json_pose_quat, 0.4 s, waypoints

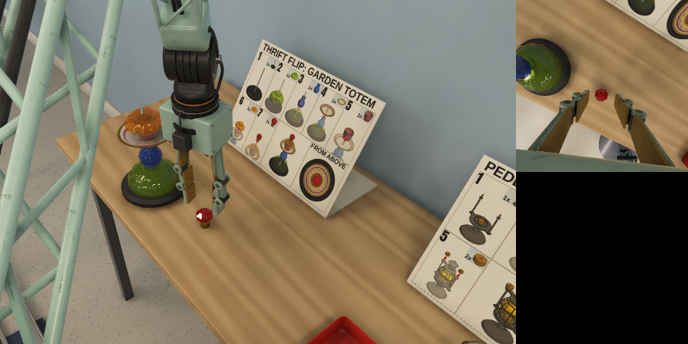R 725 192 88, 0 0 -100, -16 -99 0, 65. Base. Camera 41 -187 807, 72 26 -64, 35 -94 1
{"arm": {"position": [0.725, 0.192, 0.088], "rotation": [0.001, -0.997, 0.081, 0.001], "gripper": 0.065}, "base": [0.000, 0.000, 0.000]}

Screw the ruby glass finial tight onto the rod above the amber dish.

{"arm": {"position": [0.725, 0.195, 0.037], "gripper": 0.059}}
